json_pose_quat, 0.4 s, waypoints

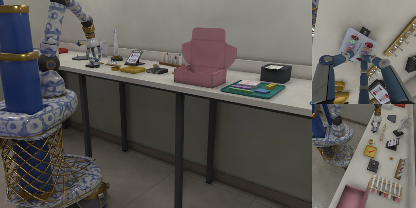R 491 -63 844, 18 -8 -98, 90 -39 20, 19, tips 0 -35 146, 8 4 147, -7 4 147. Base. Camera -1297 -922 1153, 92 24 -30, 24 -97 -1
{"arm": {"position": [0.491, -0.063, 0.844], "rotation": [0.084, 0.833, 0.545, 0.054], "gripper": 0.019, "thumb": [0.000, -0.035, 0.146], "index": [0.008, 0.004, 0.147], "middle": [-0.007, 0.004, 0.147]}, "base": [0.000, 0.000, 0.000]}

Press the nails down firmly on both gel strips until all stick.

{"arm": {"position": [0.491, -0.063, 0.846], "thumb": [0.000, -0.036, 0.146], "index": [0.007, 0.004, 0.147]}}
